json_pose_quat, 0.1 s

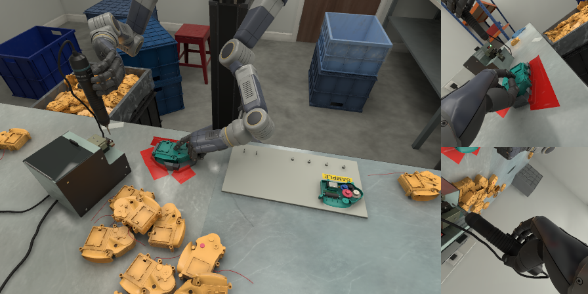R 604 -202 271, 98 -18 -11, 17 98 -11, 35, tips 21 22 125, 22 73 125, 4 71 126, -13 69 122, -27 67 109. L 552 24 19, 7 -37 -93, -17 91 -37, 0, tips 32 -78 95, 29 -110 122, 5 -40 64, -10 -37 59, -22 -37 54. Base. Camera 1067 217 611, -69 -15 -71, -22 98 0
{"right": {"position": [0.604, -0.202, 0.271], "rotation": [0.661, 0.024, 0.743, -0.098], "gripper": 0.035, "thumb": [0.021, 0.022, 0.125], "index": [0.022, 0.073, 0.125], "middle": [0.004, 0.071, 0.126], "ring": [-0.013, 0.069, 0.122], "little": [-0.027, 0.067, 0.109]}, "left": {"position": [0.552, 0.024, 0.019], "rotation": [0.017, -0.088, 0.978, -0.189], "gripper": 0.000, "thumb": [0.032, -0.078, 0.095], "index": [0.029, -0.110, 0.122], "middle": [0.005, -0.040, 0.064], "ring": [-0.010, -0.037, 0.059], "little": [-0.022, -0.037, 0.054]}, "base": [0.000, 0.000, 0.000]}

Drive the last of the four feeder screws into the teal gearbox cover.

{"right": {"position": [0.604, -0.202, 0.272], "gripper": 0.021, "thumb": [0.018, 0.030, 0.123], "index": [0.022, 0.069, 0.124], "middle": [0.004, 0.067, 0.125], "ring": [-0.013, 0.068, 0.121], "little": [-0.027, 0.071, 0.109]}, "left": {"position": [0.551, 0.025, 0.012], "rotation": [0.017, -0.087, 0.981, -0.173], "thumb": [0.033, -0.078, 0.095], "index": [0.028, -0.099, 0.125], "ring": [-0.010, -0.037, 0.058]}}
